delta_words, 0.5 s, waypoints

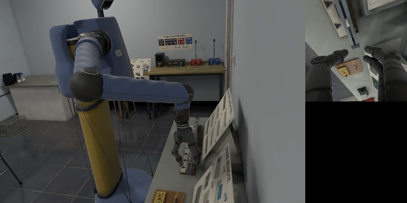R 99 696 903, 3 98 -19, 81 -14 -57, 44, tips 0 -34 177, 15 33 178, -15 32 178. Base. Camera 798, -4 37 93, 99 10 0

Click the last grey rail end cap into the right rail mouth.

R left 44 up 73 away 11 open 52t500474500i500525500m500526500 B500500500
